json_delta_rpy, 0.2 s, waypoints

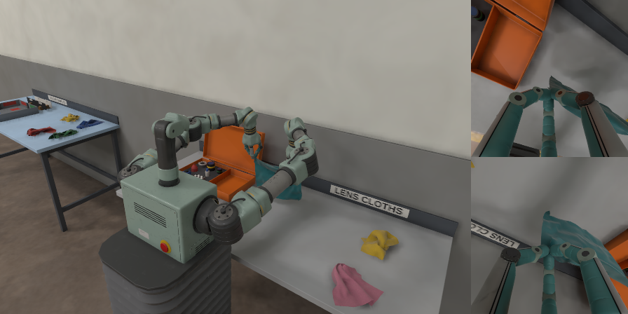R 683 -154 266, 26 -1 -97, 4 100 0, 2, tips 0 -10 143, 9 4 142, -8 3 142. L 694 94 264, 26 -1 -97, 82 -53 22, 0, tips 0 8 145, 4 -1 142, -6 -5 144. Base. Camera -569 -685 966, 74 52 -43, 58 -81 1

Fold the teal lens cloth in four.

{"right": {"position": {"x": -27.9, "y": 4.6, "z": -30.0}, "rotation": {"roll": 0.3, "pitch": 0.1, "yaw": 0.4}, "grip": 0.00, "thumb": {"thumb_x": 0.0, "thumb_y": 7.5, "thumb_z": -4.6}, "index": {"index_x": -11.7, "index_y": -5.7, "index_z": -7.6}, "middle": {"middle_x": 11.0, "middle_y": -5.3, "middle_z": -7.6}}, "left": {"position": {"x": -27.9, "y": 4.6, "z": -30.0}, "rotation": {"roll": -0.1, "pitch": -0.1, "yaw": 0.5}, "thumb": {"thumb_x": 0.0, "thumb_y": -12.0, "thumb_z": -7.0}, "index": {"index_x": -10.4, "index_y": 5.6, "index_z": -8.0}, "middle": {"middle_x": 14.9, "middle_y": 10.9, "middle_z": -11.0}}, "base": {"forward": -0.1, "left": -0.4, "turn_left": 0.0}}
